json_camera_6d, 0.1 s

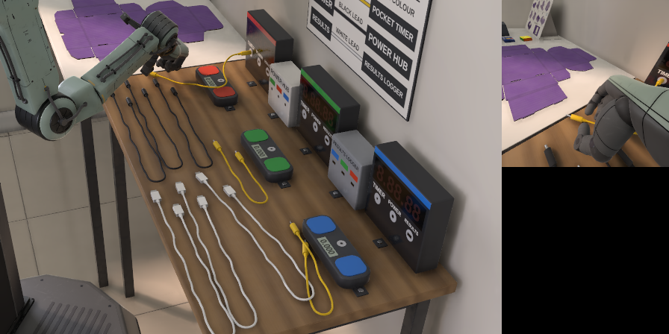R -258 -261 1907, -43 56 71, 54 -47 70, 9, tips 22 36 129, 23 76 131, 8 53 89, -13 48 80. Base. Camera 1702, 4 -82 -57
{"arm": {"position": [-0.258, -0.261, 1.907], "rotation": [-0.720, -0.687, 0.102, 0.544, -0.467, 0.697], "gripper": 0.009, "thumb": [0.022, 0.036, 0.129], "index": [0.023, 0.076, 0.131], "middle": [0.008, 0.053, 0.089], "ring": [-0.013, 0.048, 0.080]}, "base": [0.000, 0.000, 0.000]}

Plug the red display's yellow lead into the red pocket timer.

{"arm": {"position": [-0.260, -0.261, 1.907], "rotation": [-0.721, -0.687, 0.091, 0.535, -0.468, 0.703], "gripper": 0.009, "thumb": [0.022, 0.036, 0.128], "index": [0.023, 0.076, 0.131], "middle": [0.007, 0.053, 0.089], "ring": [-0.013, 0.049, 0.080]}, "base": [0.000, 0.000, 0.000]}
